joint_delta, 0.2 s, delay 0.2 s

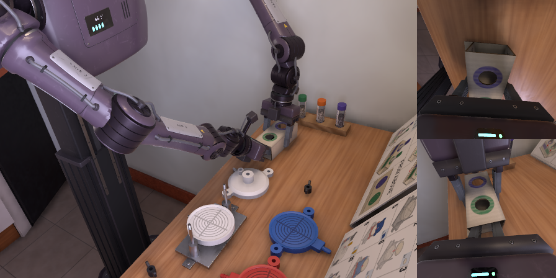R joints 44 -11 -121 52 7 -10 -113, 346 291 18, 24 76 -60, 95 -30 0, 20. L joints 58 67 -106 89 -41 2 10, 354 345 23, -3 -24 -97, 99 -16 1, 65. Torso joints 902. Base. Camera 744 -540 737, -48 65 -58, 84 53 -11

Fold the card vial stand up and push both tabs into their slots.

R495494498482485503503500 L498485499482499506495497 T499 B500500500
